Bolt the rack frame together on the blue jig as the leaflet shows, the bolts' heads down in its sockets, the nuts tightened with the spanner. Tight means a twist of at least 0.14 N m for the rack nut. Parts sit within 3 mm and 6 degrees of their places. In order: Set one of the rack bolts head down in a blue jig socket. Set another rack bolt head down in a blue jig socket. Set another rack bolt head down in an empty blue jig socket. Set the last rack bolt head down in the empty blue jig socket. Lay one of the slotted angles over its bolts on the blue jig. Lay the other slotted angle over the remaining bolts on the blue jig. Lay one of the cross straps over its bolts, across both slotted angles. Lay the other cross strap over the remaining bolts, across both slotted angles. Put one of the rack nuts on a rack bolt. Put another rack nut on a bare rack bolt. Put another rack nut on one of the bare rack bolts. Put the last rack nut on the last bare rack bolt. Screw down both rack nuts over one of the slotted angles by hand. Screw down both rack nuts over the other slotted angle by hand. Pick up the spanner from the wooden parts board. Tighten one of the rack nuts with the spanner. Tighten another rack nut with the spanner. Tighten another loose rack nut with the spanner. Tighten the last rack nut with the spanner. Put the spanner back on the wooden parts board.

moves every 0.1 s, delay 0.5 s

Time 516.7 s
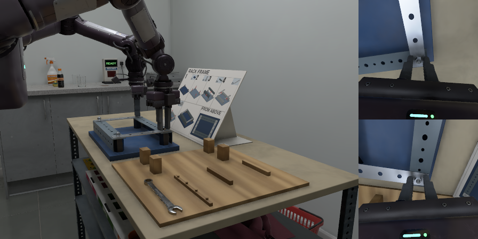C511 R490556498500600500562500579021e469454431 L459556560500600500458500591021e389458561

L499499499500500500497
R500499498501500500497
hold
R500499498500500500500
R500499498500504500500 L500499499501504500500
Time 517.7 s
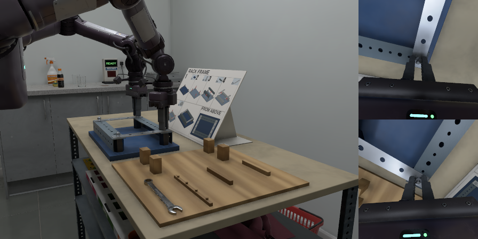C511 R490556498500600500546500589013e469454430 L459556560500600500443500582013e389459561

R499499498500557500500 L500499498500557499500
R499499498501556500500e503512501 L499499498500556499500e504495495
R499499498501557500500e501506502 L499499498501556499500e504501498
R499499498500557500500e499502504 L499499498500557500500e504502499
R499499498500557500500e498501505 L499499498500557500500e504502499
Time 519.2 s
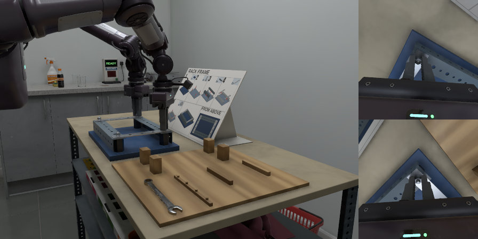C511 R490556498500600500457500410013e474464428 L459556560500600501562501421013e391450556

R499499499501557500500e499503503 L499499498499557500500e504502499
R499499499500557500500e499503503 L499499499500557500500e504502499
R499499499500556500500e499503503 L499499499500557500500e504502499
R499499499501552500500e499503502 L499499499500552500500e504502499
R500499499501533500500 L499499499500532500500
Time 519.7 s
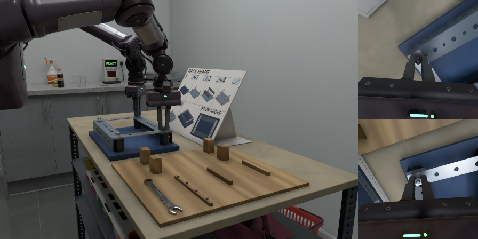C511 R490556497500600499400500496013e474464428 L459556560500600500459500409013e391450556

L499499499500511500500
hold
R500499499500500500500
hold
hold
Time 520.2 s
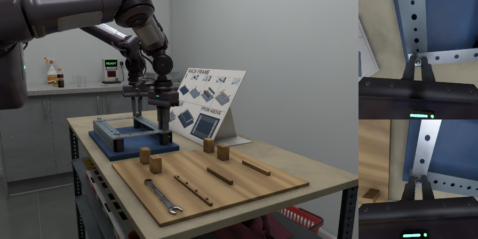C511 R490556498500600500444500583013e474465428 L459556560500600500401500487013e391450556

R500499499500500499510 L499499499500500500508
R500499499500500499508
hold
hold
hold
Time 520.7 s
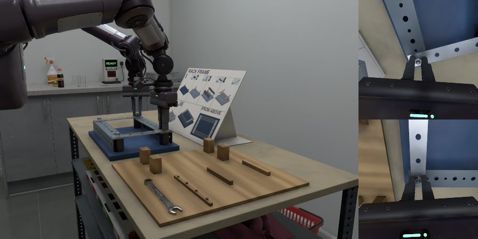C511 R490556498499600499448500585013e474465428 L459556560500600500400500491013e391450556

hold
R499500498501496500500 L499499498500496500500
R499500498501476500500 L500499498500476500500
R499499498500454500500e494490506 L500499498501454500500e501514506
R499499499500445500500 L499499499501445500500
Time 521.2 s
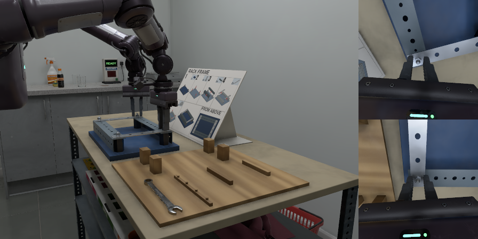C511 R490556498500600499448501585021e474465428 L459556560500600500400500491021e391450556

R499499499500444500500 L498499499500444500500
R499499498500443500500e491486507 L499499499500444500500e502513505
R499499498500443500500 L500499498500443500500
R500499498500444500500 L499499498500443500500
R499499498500444500500e496497505 L499499499500444500500
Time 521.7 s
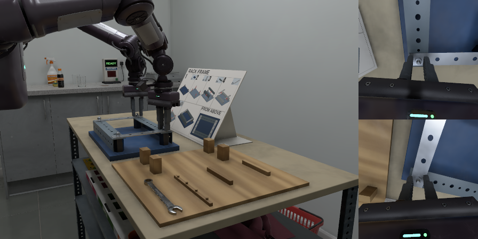C511 R490556498500600500414500552021e472461429 L459556560500600500416500446021e390454558

R500499498500444500500e499501503 L499499499500444500500e504502499
R500500498500444500500e499502502 L500499499501444500500
R500499499501443500500e500503502 L500498498501443500500e505499497
R499499498500444500500e500503502 L499500498500443500500
R499499498500444500500e500503502 L500499499500444500500e504500498
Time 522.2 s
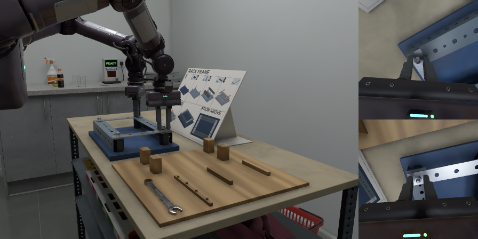C511 R490556498500600499415500448021e469454431 L459556560500600500508500400021e389460561

R499500499500443500500e500503502 L499500499500444500500e504498498
R500499499500444500500e500503502 L500498499501444500500
R499499499500444500500e499501503 L499499498500443500500e503501498
R499500499501443500500e498500503 L499499498500443500500
R499499498501443500500e499501502 L499498499500443500500e504500498
